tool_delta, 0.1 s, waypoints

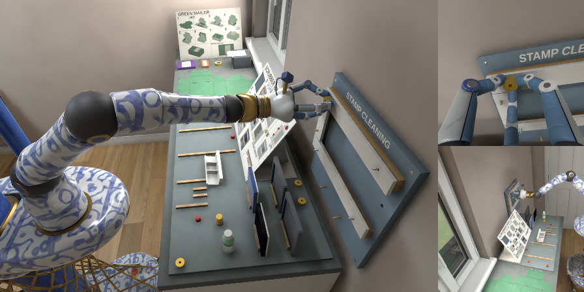R 258 405 603, 100 0 8, 6 64 -77, 19, tips 0 -18 146, 14 9 145, -13 11 146. Base. Camera 801, -3 67 74, 100 4 0

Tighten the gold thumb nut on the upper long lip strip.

R499500499500500531486t500522488i475484482m525482481 B500500500
